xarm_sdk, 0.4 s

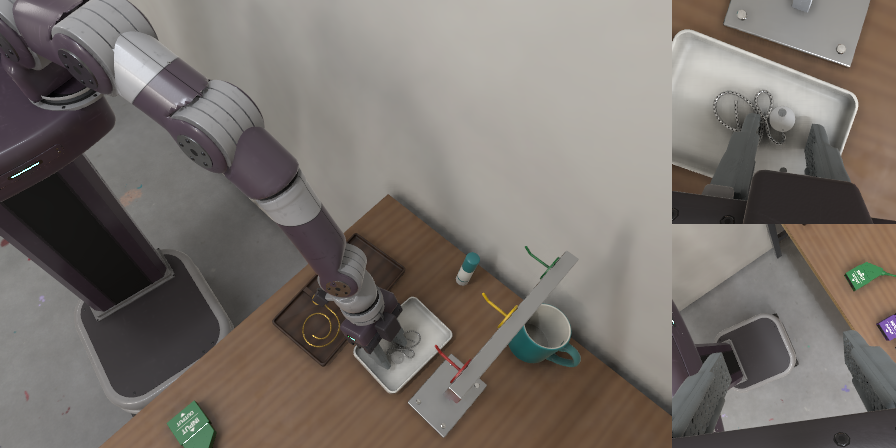R 276 -45 412, 10 41 -91, 97 -24 -1, 94. L 609 406 26, 44 14 -89, 29 -96 0, 40. Camera 757 200 871, -42 28 -86, 58 81 -2
right.set_servo_cartesian([275.9, -44.8, 411.8, -179.6, -25.1, 75.9])
right.set_gripper_position(850)
left.set_servo_cartesian([608.9, 406.2, 25.8, -179.7, -27.7, 16.8])
left.set_gripper_position(365)

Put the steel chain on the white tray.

right.set_servo_cartesian([275.7, -44.8, 411.9, -179.6, -25.2, 75.9])
left.set_servo_cartesian([593.7, 402.6, 86.3, -179.8, -27.7, 16.8])
